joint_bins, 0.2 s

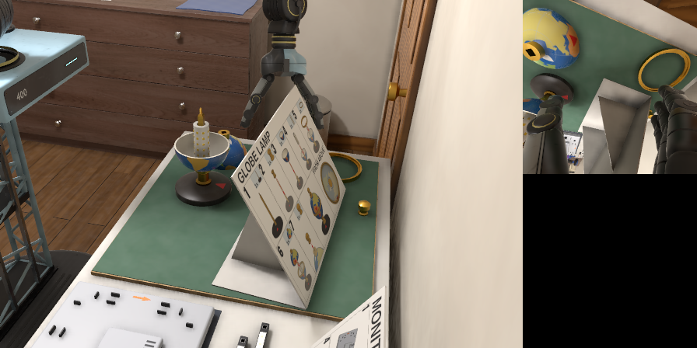R joints -23 43 5 100 -32 46 34, 698 215 159, 9 -32 -94, 96 28 0, 152, tips 0 -93 176, 30 91 178, 0 90 178, -30 90 178. Torso joints 563. Base. Camera 874 -937 745, -16 82 -54, 98 21 3

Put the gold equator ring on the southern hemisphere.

142 142 138 108 132 125 103 255 128 128 128 128 128 128 128 128 128 128 128 128 128 128 128 128
